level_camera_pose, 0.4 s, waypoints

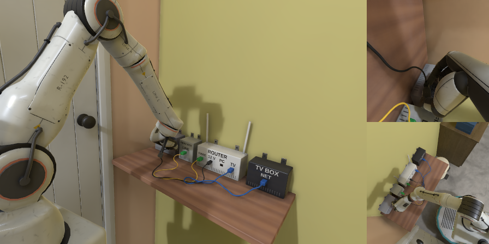R -45 363 954, 44 64 63, -82 0 58, 0, tips 26 51 154, 26 80 156, 9 65 88, -14 62 79, -31 60 72. Base. Camera 1228, 1 23 97, 100 -5 0
R489591488544564563418500558000t500500500i500500500m500500500r500500500l500500500 B500500500

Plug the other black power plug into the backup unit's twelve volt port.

R490590490t503522488i505479487l500501499
